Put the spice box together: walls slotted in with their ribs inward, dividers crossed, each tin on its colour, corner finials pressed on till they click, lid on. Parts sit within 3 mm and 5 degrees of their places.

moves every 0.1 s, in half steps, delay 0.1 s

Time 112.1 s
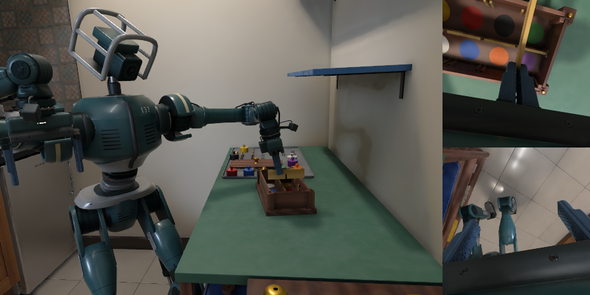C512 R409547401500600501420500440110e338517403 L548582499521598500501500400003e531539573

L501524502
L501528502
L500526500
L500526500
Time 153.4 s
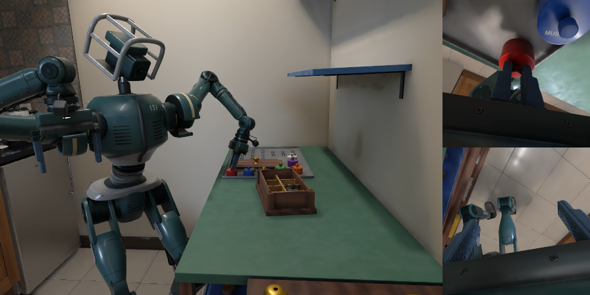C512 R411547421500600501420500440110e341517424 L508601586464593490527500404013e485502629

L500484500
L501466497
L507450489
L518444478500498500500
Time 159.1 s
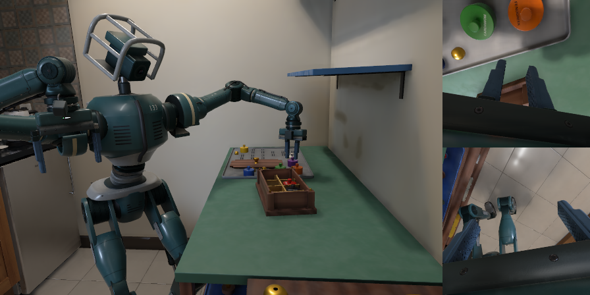C512 R411547421500600501420500440110e341517424 L576590579495600493581500442029e514512616

L530512621518470490500
L530512621516468491500
L527512619517468493500
L527510617519468494500
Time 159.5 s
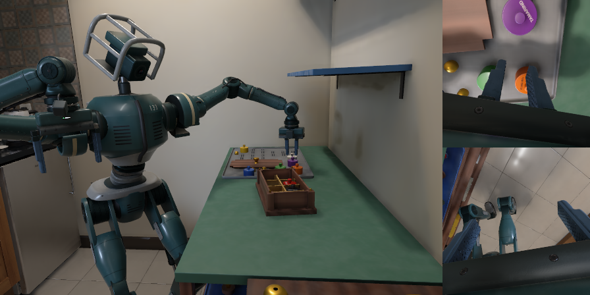C512 R411547421500600501420500440110e341517424 L583592606502600505593500463029e513511617

L525510612518470496500
L521510600516474497500
L517508572511480496500
L509504543508488498500
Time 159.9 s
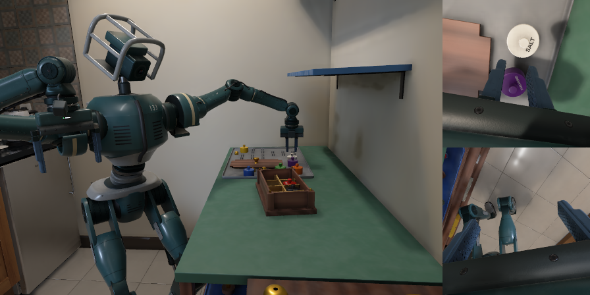C512 R411547422500600501420500440110e341517424 L588595629503598518599500484029e516515615

L504502520
hold
hold
hold
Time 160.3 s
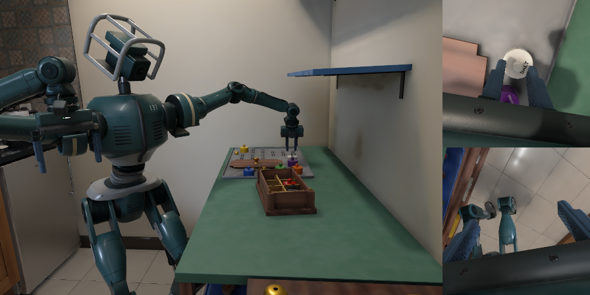C512 R411547421500600501420500440110e341517424 L588595633503598520599500487029e517516615

hold
L504512499502498499500
L508524498
L508530498501500502500
L502528499
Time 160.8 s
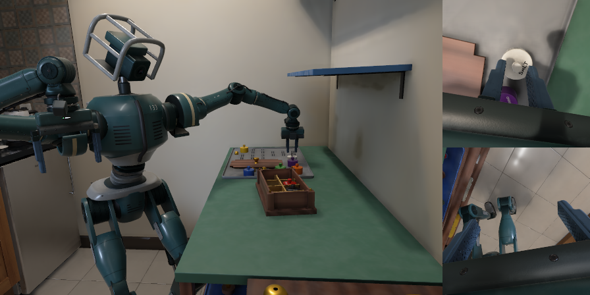C512 R411547421500600501420500440110e341517424 L590598633503598521599500488029e519520614

L500518500
hold
hold
L500500500500500500480
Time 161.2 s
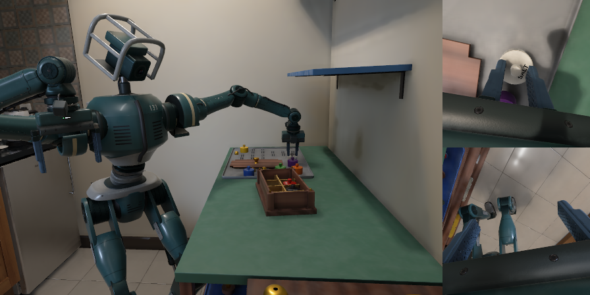C512 R411547421500600501420500440110e341517424 L590602633502598521599501488029e519521614

hold
hold
hold
hold
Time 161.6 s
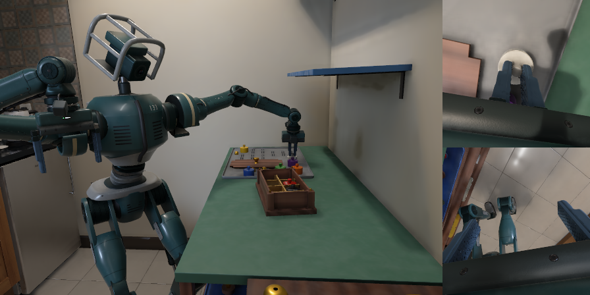C512 R411547422500600501420500440110e341517424 L590602633502598521599501488013e519521614

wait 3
L500482500
L499464496
L493446483
L485440465
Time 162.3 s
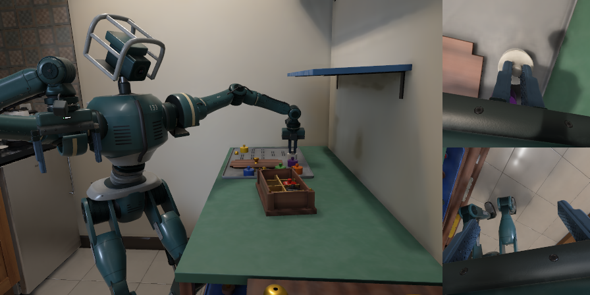C512 R411547422500600501420500440110e341517424 L589595631502598521599500488013e517517615

L469448434500496500500e471438503
L456464407500494500500
L449476390500496500500
L447486387498496501500
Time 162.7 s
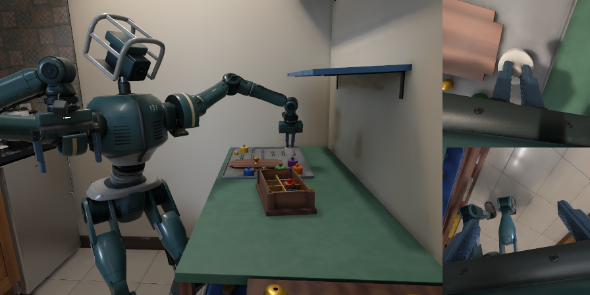C512 R411547421500600501420500440110e341517424 L580586613502598522600500491013e511504615

L447488385498494501500
L447488385498494501500
L446488383498494501500e505482484
L446490383498494501500e512488479
